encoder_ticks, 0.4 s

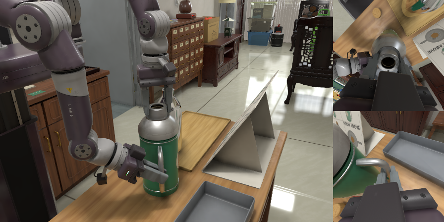R joints -18 67 37 74 -25 -53 3, 518 39 110, 61 55 -57, 66 -75 -2, 13. L joints -9 33 26 90 1 30 142, 464 121 265, 0 -1 -100, 73 69 0, 52. Torso joints 877. Base. Camera 838 -469 565, -46 79 -40, 87 49 -3
1842,2814,2468,2884,1767,1444,2080,13,1941,2420,2348,3077,2055,2394,3667,52,877,0,0,2048

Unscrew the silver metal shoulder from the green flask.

1839,2812,2468,2885,1776,1449,2068,0,1941,2415,2351,3081,2052,2387,3811,42,877,0,0,2048
